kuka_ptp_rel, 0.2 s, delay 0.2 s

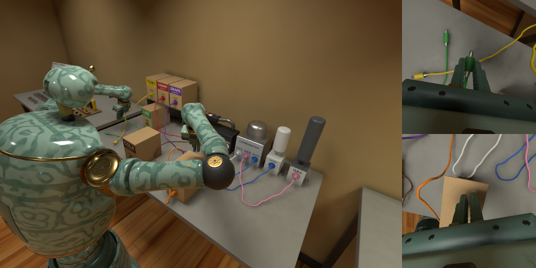R joints 129 64 -99 121 126 -99 63, 489 -263 219, 27 10 -96, 41 -91 2, 6. L joints 120 53 -117 85 122 -116 170, 552 447 121, -9 40 -91, 98 20 -1, 16. Torso joints 220. Base. Camera -97 -701 732, 70 50 -51, 60 -80 4

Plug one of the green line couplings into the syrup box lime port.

R: PTP_REL {A1 -0.04, A2 0.00, A3 0.00, A4 -0.05, A5 -0.02, A6 0.02, A7 -0.05}
R: GRIP(8.2)
L: PTP_REL {A1 -1.39, A2 3.02, A3 3.33, A4 5.38, A5 -5.32, A6 3.18, A7 -12.10}
L: GRIP(0.3)
